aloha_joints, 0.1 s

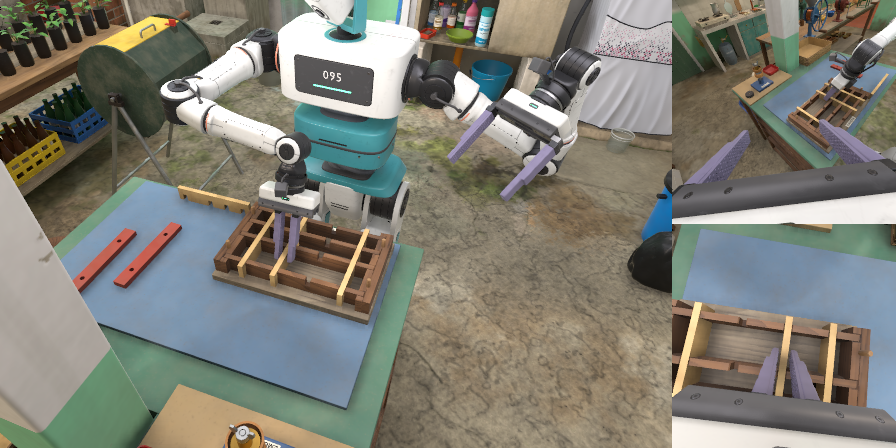R joints 87 12 -95 100 -112 84 86, 468 18 928, 32 2 -95, 7 -100 0, 21. L joints -5 63 65 123 -72 104 -8, 344 390 1192, 63 -44 -64, -57 -82 0, 128. Torso joints 391. Base. Camera 1097 391 1701, -68 -27 -68, -38 92 2
[-0.094, 1.100, 1.140, 2.146, -1.251, 1.808, -0.142, 1.00, 1.522, 0.207, -1.651, 1.741, -1.956, 1.462, 1.503, 0.17, 0.391, 0.000, 0.000, 0.000]

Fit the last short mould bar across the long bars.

[-0.094, 1.101, 1.140, 2.148, -1.250, 1.807, -0.140, 1.00, 1.568, 0.249, -1.595, 1.777, -1.879, 1.498, 1.453, 0.17, 0.391, 0.000, 0.000, 0.000]
